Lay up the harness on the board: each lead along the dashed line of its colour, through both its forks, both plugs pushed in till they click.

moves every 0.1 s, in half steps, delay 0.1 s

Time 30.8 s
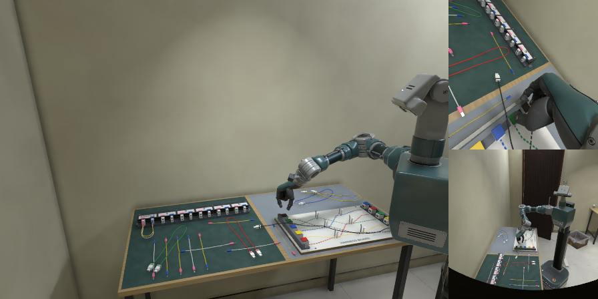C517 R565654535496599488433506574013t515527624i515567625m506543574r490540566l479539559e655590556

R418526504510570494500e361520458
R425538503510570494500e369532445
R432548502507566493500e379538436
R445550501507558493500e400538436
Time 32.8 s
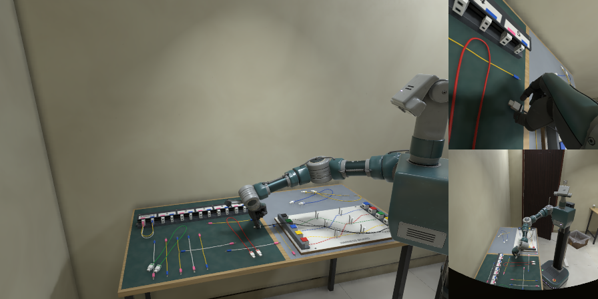C517 R535677538523597496518500598013t515527624i515567625m506543574r490540566l479539559e599606525

R502506496
hold
hold
Rt500504500i500495500
R501500499
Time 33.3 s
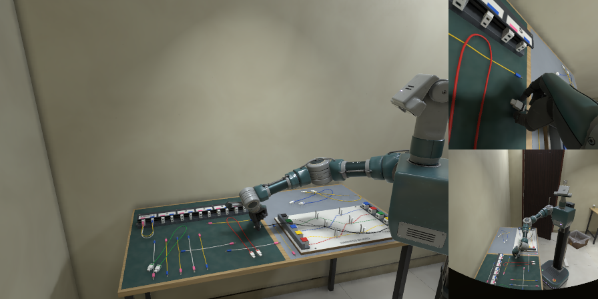C517 R536680538523597496518500598013t515527624i515567625m506543574r490540566l479539559e599608525

Rt500504500i500495500
Rt500503500i501495500
Rt500503500i501495500
Rt500503500i501494500
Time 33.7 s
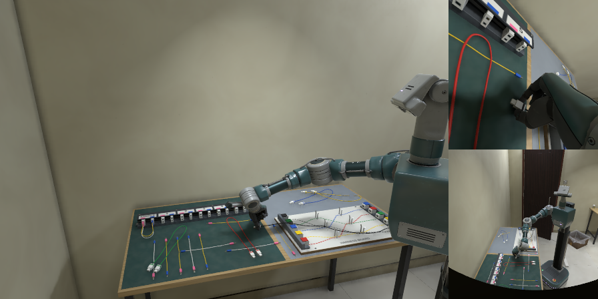C517 R536680538523597496518500598005t515532624i516561626m506543574r490540566l479539559e600608525

Ri500496499
Rt500509497i501490496m500500498r500500498l500500499
Rt501516494i502484493m500500497r500500497l500500497
Rt502518493i503483493m500500497r500500497
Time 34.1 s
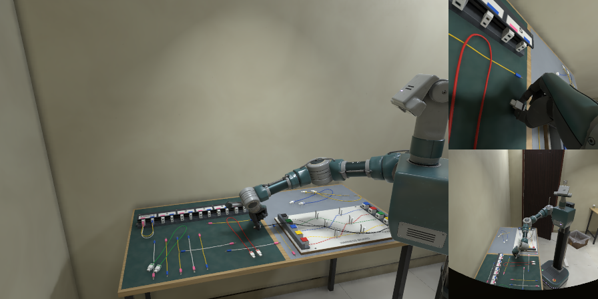C517 R536680538523597496518500598003t515532624i516558625m506543573r490540565l479539558e599608525

Rt502519494m500500497r500500497l501500498
Rt502518494i503483493m500500497r500500497l501501498
Rm500500497r500500497l501501498
Rm500500497r500500497l500500498
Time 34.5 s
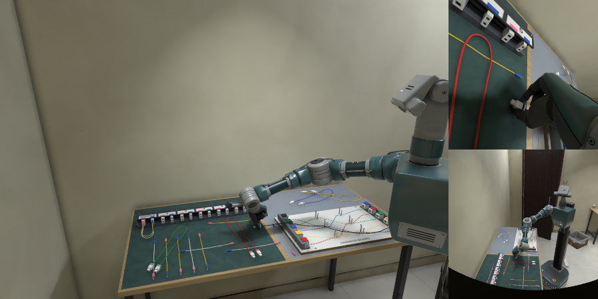C517 R536680538523597496518500598002t515533624i516557625m507543568r490540561l479540555e599608525

Rm500500497r500501497l500500498
hold
Rm500500497r500501498l500501498
hold
R502490496501500501500
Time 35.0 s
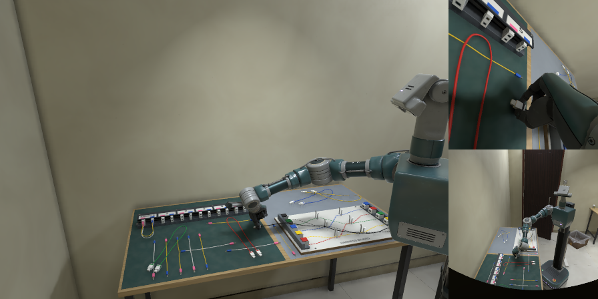C517 R536680538523597496518500598002t515533624i516557625m507544565r490541558l479541552e600608525

R503476497501500507500m500501499r499501499l500501499e506482516
R507452502502500514500
R512432511501498523500
R524416518501496534500
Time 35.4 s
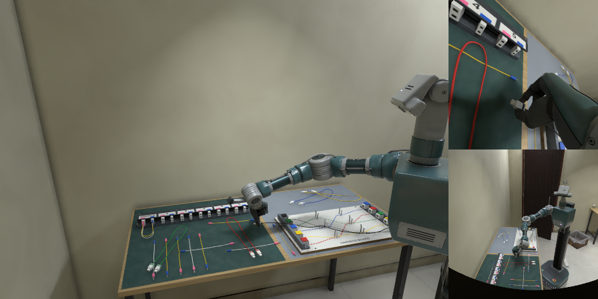C517 R536676538519598497518500598003t515533624i516557625m507544563r490542556l478542551e602604529

R538408525500494543500
R555406523500492545500e617458586
R566408514497492545500e629464576
R575412500490492543500e636468563
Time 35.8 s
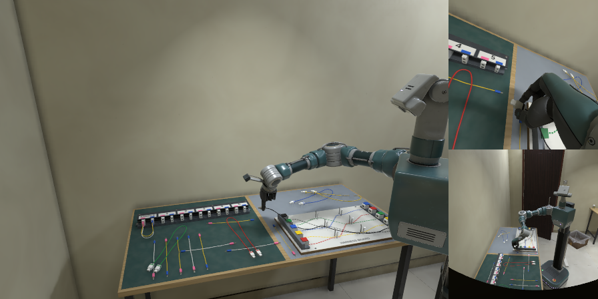C517 R543656543488599498512504599003t515533624i516557625m507545563r490542556l478542551e621596545

R584418489486490542500
R588424478482488537500
R590430469480484531500
R586440456475478523500
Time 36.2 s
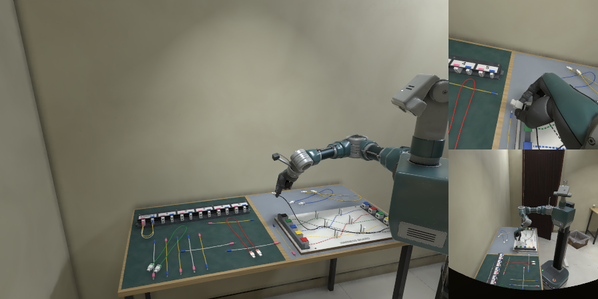C517 R559639541460591487503515599003t515533624i516557625m507545563r490542556l478542551e650591556

R584448447472470511500
R579460435472464501500e608480492
R572472428474458491500e586480491
R566492420480458483500e549486492
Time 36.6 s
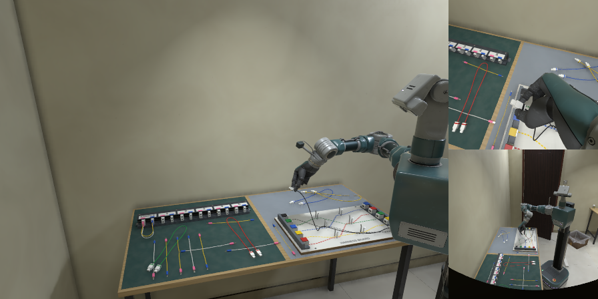C517 R576629529459584463481532593003t515533624i516557625m507545563r490542556l478542551e675588556

R559512419487462477500
R550538418496468471500
R543558422506472468500
R528576435511480467500
